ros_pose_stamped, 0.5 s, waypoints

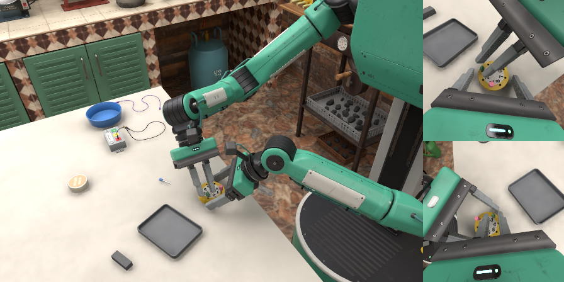R 690 -115 41, 10 60 -79, 99 -17 0, 21. L 664 -117 18, 52 -52 -68, -71 -70 0, 88. Camera 1008 416 686, -42 -66 -62, -82 57 -5
right_pose: {position: {x: 0.6903, y: -0.1151, z: 0.0411}, orientation: {x: -0.722, y: -0.611, z: -0.247, w: 0.209}}
right_gripper: {position: 0.0210}
left_pose: {position: {x: 0.6640, y: -0.1172, z: 0.0176}, orientation: {x: 0.845, y: -0.352, z: 0.372, w: 0.154}}
left_gripper: {position: 0.0880}

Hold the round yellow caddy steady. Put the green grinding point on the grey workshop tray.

right_pose: {position: {x: 0.6900, y: -0.1125, z: 0.0376}, orientation: {x: -0.722, y: -0.611, z: -0.248, w: 0.209}}
left_pose: {position: {x: 0.6641, y: -0.1165, z: 0.0178}, orientation: {x: 0.844, y: -0.357, z: 0.369, w: 0.158}}
left_gripper: {position: 0.0820}
